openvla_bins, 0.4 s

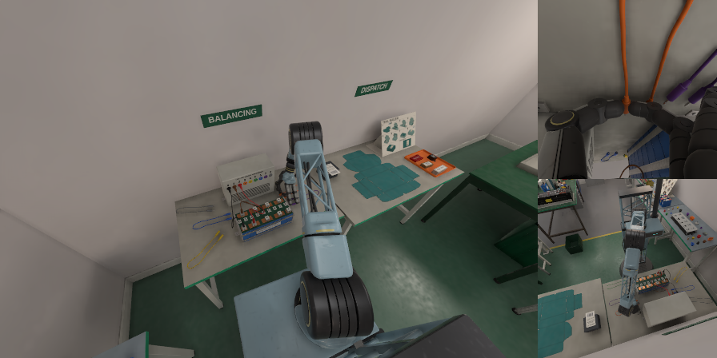R 88 104 1237, -25 88 41, 58 47 -66, 5, tips 0 -17 158, 30 121 160, 0 11 160, -30 120 161. Camera 954, 0 -71 -71

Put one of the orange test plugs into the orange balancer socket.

131 113 112 132 117 125 0 128 130 127 128 127 130 128 126 127 128 123 132
